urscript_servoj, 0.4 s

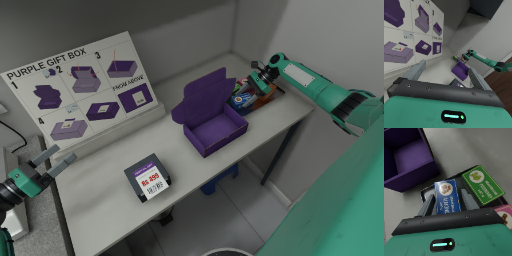R joints 12 47 1 56 90 -82 84, 537 -580 939, 30 62 -72, 90 -44 0, 68. L joints 24 20 -16 81 -74 65 -55, 657 112 1123, 25 -97 -7, -89 -26 38, 110. Torso joints 874. Base. Camera 170 35 1616, 47 -39 -79, -68 -73 -4
servoj([0.2154, 0.8156, 0.0245, 0.9847, 1.5740, -1.4269, 1.4637]) # right
rq_move(97) # right
servoj([0.4160, 0.3524, -0.2805, 1.4173, -1.2948, 1.1334, -0.9661]) # left
rq_move(0) # left
set_torso([0.874])
set_base([0.000, 0.000, 0.0000])

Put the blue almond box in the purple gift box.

servoj([0.2167, 0.8160, 0.0237, 0.9827, 1.5746, -1.4288, 1.4637]) # right
rq_move(148) # right
set_base([0.000, 0.000, 0.0001])
